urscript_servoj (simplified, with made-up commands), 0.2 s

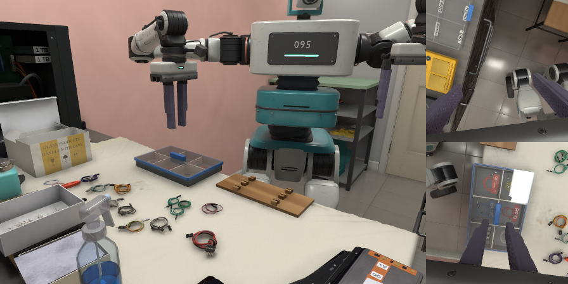R joints 89 73 -77 120 96 -101 -17, 373 -328 137, 0 0 -100, 90 -43 0, 30. L joints -20 123 35 132 120 -77 54, 315 265 182, 0 0 -100, 0 -100 0, 128. Torso joints 269. Camera 1098 -43 331, -92 -23 -31, -24 97 0
right: servoj([1.5613, 1.2747, -1.3417, 2.0956, 1.6775, -1.7614, -0.2963])
right: rq_move(195)
left: servoj([-0.3544, 2.1513, 0.6113, 2.2978, 2.1014, -1.3513, 0.9459])
left: rq_move(0)
set_torso([0.269])

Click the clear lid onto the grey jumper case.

halt
